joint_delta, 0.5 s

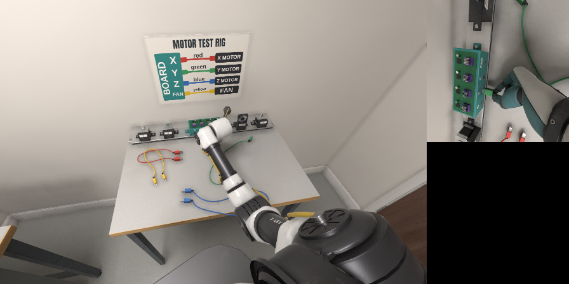R joints 24 12 88 8 -79 140, 602 -331 36, 81 33 -48, -23 -57 -79, 0, tips 14 39 124, 16 54 126, 6 43 68, -10 40 60, -21 40 55. Torso joints 349. Base. Head -32 45. Camera 77 -47 631, 58 -37 -72, -53 -85 2

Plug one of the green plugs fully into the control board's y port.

R516502483502506496500t504523491i506473487m500502495r500503496l500502496 B500500500
